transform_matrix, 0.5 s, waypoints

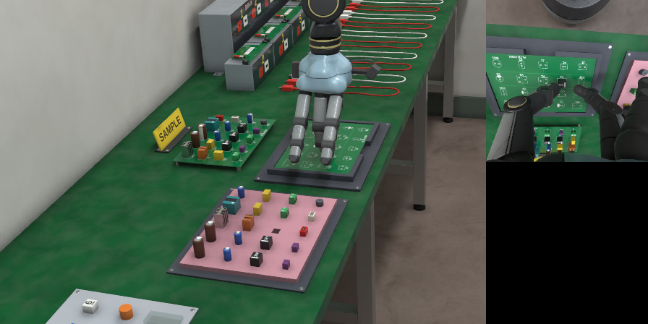R 555 51 50, -1 4 -100, -20 98 4, 25, tips 0 -25 175, 30 124 157, 0 23 179, -30 121 160. Camera -110 1329 736, 50 -74 -45, -85 -52 -9
matrix: -0.979 -0.204 -0.005 0.555 -0.204 0.978 0.044 0.051 -0.004 0.045 -0.999 0.050; gripper: 0.025; thumb: 0.000 -0.025 0.175; index: 0.030 0.124 0.157; middle: 0.000 0.023 0.179; ring: -0.030 0.121 0.160

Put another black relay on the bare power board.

matrix: -0.981 -0.194 -0.008 0.529 -0.194 0.980 0.048 0.235 -0.001 0.049 -0.999 0.069; gripper: 0.026; ring: -0.030 0.125 0.157
